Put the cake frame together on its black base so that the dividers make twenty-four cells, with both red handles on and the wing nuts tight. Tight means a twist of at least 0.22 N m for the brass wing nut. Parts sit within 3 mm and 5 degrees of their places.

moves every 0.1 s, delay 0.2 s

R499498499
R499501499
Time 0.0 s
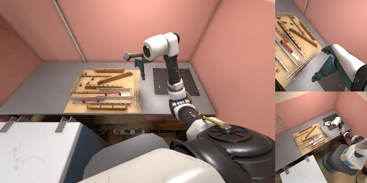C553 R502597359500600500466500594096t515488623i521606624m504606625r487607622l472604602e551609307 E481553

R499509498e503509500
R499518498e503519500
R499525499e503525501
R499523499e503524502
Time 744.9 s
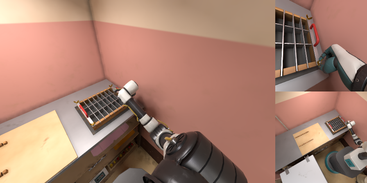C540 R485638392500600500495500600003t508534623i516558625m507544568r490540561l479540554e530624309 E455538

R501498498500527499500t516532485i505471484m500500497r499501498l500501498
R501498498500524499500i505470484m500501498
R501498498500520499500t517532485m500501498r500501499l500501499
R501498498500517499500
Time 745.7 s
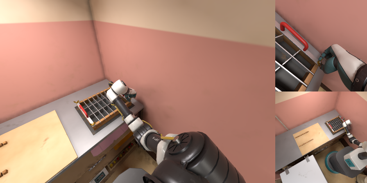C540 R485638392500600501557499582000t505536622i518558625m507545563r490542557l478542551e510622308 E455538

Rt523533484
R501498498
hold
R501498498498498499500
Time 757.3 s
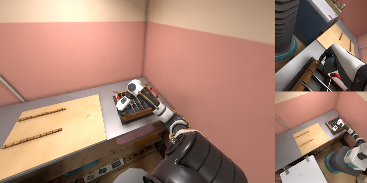C540 R479638353500600500419500441004t514533623i516559625m506544572r490540564l479539558e551612318 E455538

R501498499500541500500t505520493i504479491m500500497l501501498
R500498500501542500500t508522491i504476488m500500497r500500497l500500498
R500498500501541500500t511525490i505472486m500500497l500500498
R500498500501539500500t512528488i506470484m500500497r500501497l500500498
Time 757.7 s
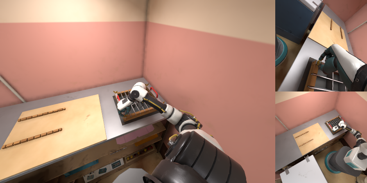C540 R479638353500600499402500481003t509534623i516558625m506544569r490540561l479540555e562608316 E455538

R500498500500536500500t513530487i506469484m500500497l500501498
R500498500500534500500m500500497r500501498
R501498500501530500500t515531487m500501498r500501498l500501499
R501498500501527499500
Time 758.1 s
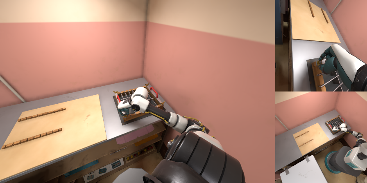C540 R478638353499600499405500532002t508534622i517557625m506544565r490541558l479540552e569610309 E455538

R501498500501522499500t518531486i506468483r500501499l500501499
R501498500500518499500
R502498500501513499500
R502498500501509498500t520532486r499501499
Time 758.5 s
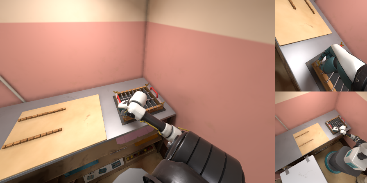C540 R478638353498600499421499561002t506535622i517557625m506545563r490542556l478541551e560622300 E455538

hold
Rt521532485
hold
Rt522533485
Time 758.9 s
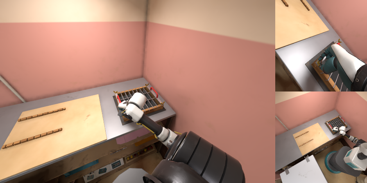C540 R478638354499600500427499568001t507535622i518557625m506545563r490543556l478541551e555626296 E455538

hold
R501499500500493499500t523533484
R501499500501477499500
R502498500501468499500t515524491i503475489
R501499499500478499500t503508498i501492498
Rt495499499i501500499
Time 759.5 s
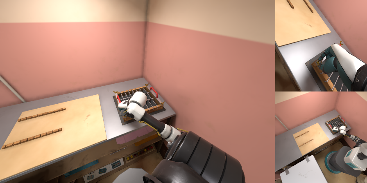C539 R478638354499600500418499557002t510535623i517558625m506545563r490543556l478541551e562621301 E455538

Rt494497499i500502499
R500499499t496495499i500504499m500500501r500500501
Rt502491501i499508500m500499505r500499502l500499501
R499498499500499500500t505493502i498509500m500500506r500498506l501498505
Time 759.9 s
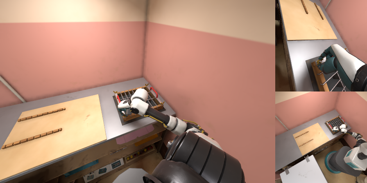C540 R479638354500600500408500540006t509533623i517561626m506545563r490543556l478541551e567614306 E455538

Rt506496502m500500506r500499504l500499504
Ri499501500m500500505r501498504l501499506
R499494499m500499504r500499505
R499489499t501500500m500499503l501499504
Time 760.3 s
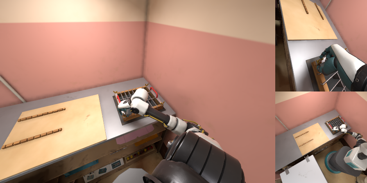C540 R479638354500600500408500539018t512525624i516571625m506544569r490541561l478540555e567613306 E455538

R499486499i499498500m500500502r500500502l500500502
R499484499t501500500r500501501
R499478499i500499500
R498472499
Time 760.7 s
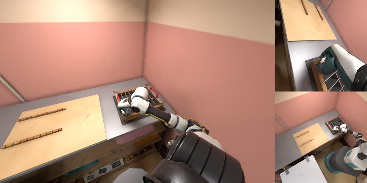C540 R479635353500600500408500539017t514525625i515570626m506543574r490540565l479539559e568610309 E455538

R498470500
R499473499
R499482499
hold
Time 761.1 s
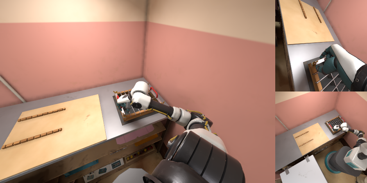C540 R479625353500600500408500539017t515525625i515569626m506544574r490540566l478539560e572601315 E455538

hold
hold
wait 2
R497500500
hold
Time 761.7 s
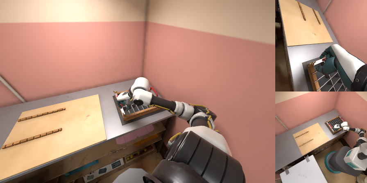C540 R479621353500600500408500539017t515525625i515569626m506544574r490540566l478539560e574595318 E455538

R497499500
hold
hold
hold
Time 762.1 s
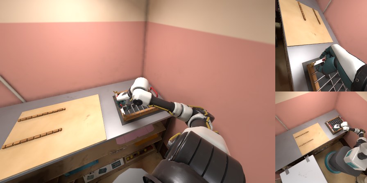C540 R478621354500600500408500539017t515525625i515569626m506544574r490540566l478539560e572598317 E455538

B500498505
B499492517
B499483533
B499475549
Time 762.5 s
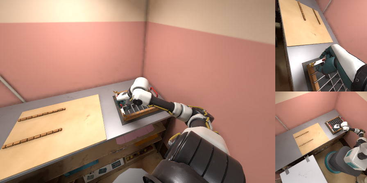C540 R478621354500600500408500539017t515525625i515569626m506544574r490540566l478539560e572598318 E455538

B499469560
B499466567
B499465569
B500466568
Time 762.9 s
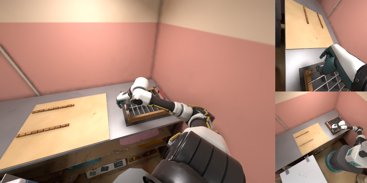C539 R479621354500600500408500539017t515525625i515569626m506544574r490540566l478539560e572597321 E455538

B500470560
B499475550
B499483535
B499491519
